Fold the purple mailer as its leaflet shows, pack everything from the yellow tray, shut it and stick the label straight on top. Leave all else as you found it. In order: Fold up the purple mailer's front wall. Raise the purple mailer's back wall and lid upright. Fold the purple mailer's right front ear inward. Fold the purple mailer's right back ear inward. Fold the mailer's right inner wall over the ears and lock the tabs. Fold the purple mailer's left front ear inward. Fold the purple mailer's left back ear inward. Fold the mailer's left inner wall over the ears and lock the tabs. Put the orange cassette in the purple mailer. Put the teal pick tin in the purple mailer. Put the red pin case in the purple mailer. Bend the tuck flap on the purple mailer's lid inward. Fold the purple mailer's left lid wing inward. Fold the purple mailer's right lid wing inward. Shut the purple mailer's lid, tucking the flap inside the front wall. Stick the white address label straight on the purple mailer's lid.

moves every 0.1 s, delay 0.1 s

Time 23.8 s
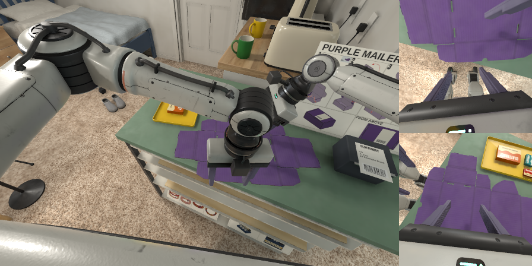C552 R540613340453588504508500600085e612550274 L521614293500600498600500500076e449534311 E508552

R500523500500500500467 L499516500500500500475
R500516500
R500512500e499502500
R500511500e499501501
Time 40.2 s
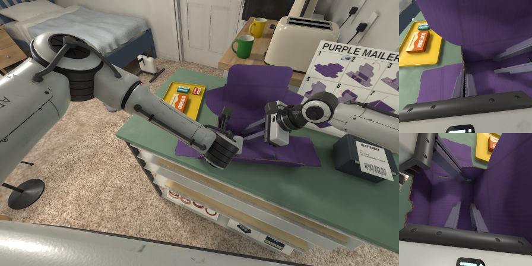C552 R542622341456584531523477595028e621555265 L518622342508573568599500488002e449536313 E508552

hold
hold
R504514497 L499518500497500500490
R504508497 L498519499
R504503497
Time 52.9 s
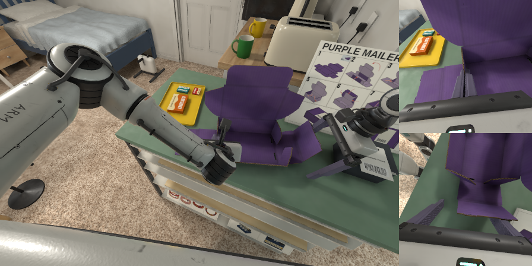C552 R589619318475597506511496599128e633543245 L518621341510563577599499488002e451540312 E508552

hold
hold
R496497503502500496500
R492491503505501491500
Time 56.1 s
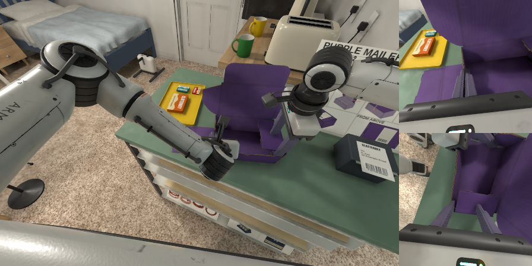C552 R562606322507599509507490599066e618539271 L515621343507563577599501490002e449539311 E508552

R498504490496503503500 L499515502
R498504491496503503500 L498518502495500501500
L498518500
R501504501499501500500
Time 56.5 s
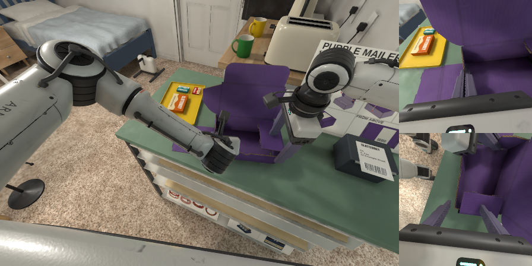C552 R561606319503600505511494599096e618540271 L516621344507567574600501490002e448539312 E508552

R500508501504500499500
R500510502509500499470
R500508505506500500500
R501505509
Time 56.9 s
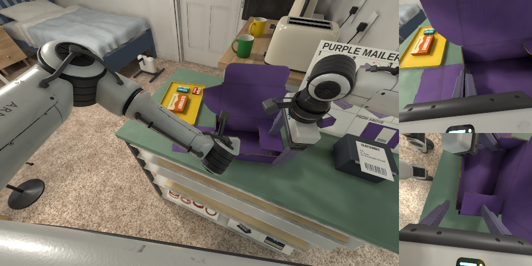C552 R561608319504599513511486598096e620541269 L516621344507567574600501490002e449539312 E508552

R501504512499500500500
R501504511
hold
R500504504
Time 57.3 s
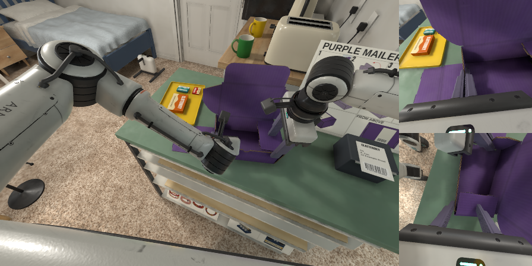C552 R560608322504599515511485598066e619541270 L516621344507567574600501490002e448539312 E508552

R496504504497500501500
R491505505494500501500
R490506505489500501500
R492506504484500502500
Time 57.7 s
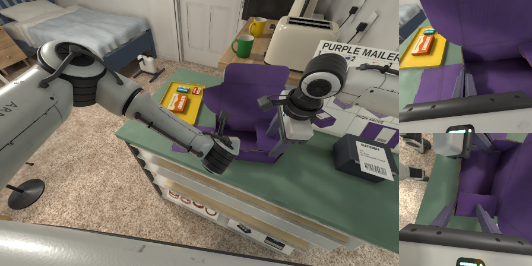C552 R558608323504599511511489599066e617542273 L516621344507567574600501491002e448539312 E508552

R493505504482500503500
R494502504482500503500
R495501507486500502500
R495502510492500502500
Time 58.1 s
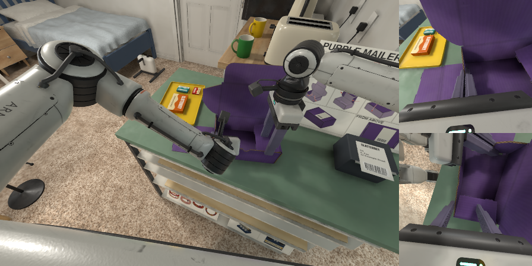C552 R555608323501599487512513598066e608542281 L516621344507567574600501491002e448539312 E508552

R497506513502500501500
R498510515511500499500e506498496
R499511513516500498500
R499509511518500498500
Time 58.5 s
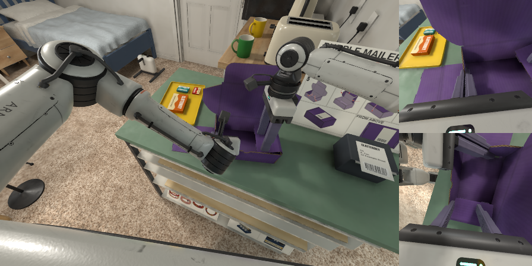C552 R553610328501599488512512599065e605542283 L516621344507567574600501491002e448539312 E508552

R501506510518501499500
R503504510518503498500
R506504510518504497500
R508505511517504496500
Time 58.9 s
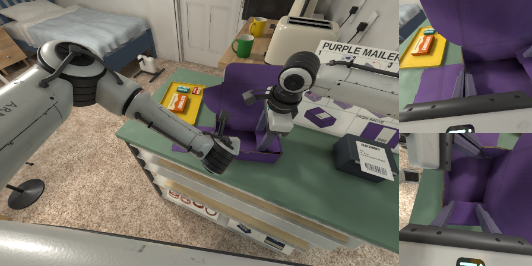C552 R553611331505599515514484598066e611542278 L516621344507567574600501491002e448539312 E508552

R510503511517505495500
R510501510516505494500
R506501508510503496500
R503502505
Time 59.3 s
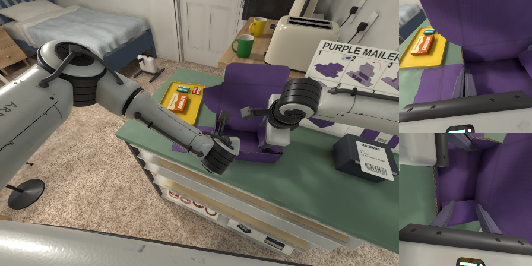C552 R556611334514591539518459589066e614544275 L516621344507567574600501491002e448539312 E508552

hold
R501502503500500500500
hold
hold
R503501502503505502500 L498518500
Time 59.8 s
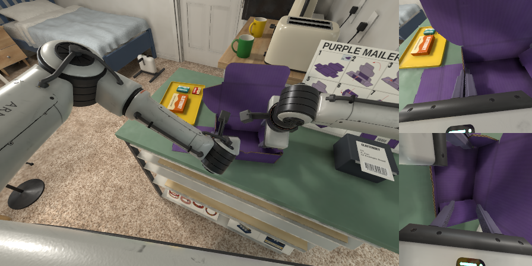C552 R557611335516589542519455588066e614544275 L516621344507567574600501491002e448539312 E508552

R505500502507511504500 L498519500
R506500502509513505500
R506500503509514506500
R505500503509515506500e504503496
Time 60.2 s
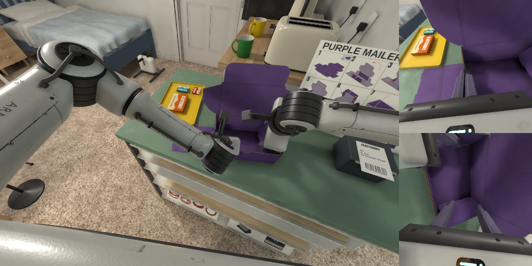C552 R558610335517586548532449580066e615546273 L516621344507567574600501491002e449539312 E508552

R506501502509514506500e501504497
R506500502509514505500
R506500502508514505500
R506500502508514506500
